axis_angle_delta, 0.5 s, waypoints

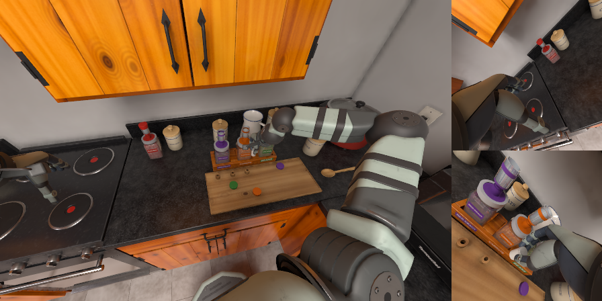R 501 -352 165, 0 0 -100, 95 -31 0, 13, tips 13 26 104, 20 51 105, 6 52 105, -8 34 48. L 471 230 351, 0 0 -100, -100 0 0, 81, tips 13 10 103, 18 -89 104, 3 -89 105, -11 -90 102. Base. Camera 126 -35 669, 62 -29 -73, -43 -90 0

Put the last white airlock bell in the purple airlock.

right position: 6.0 5.3 8.2; rotation: 0.36 -0.09 -0.93 1.1; gripper: 0.1; thumb: 0.0 1.0 -0.3; index: 0.0 -0.4 -0.1; middle: -0.1 -0.6 -0.2; ring: 0.0 0.1 -0.1
left position: 0.0 0.0 0.0; rotation: -0.22 0.97 -0.11 0.1
base: 0.0 0.0 0.0
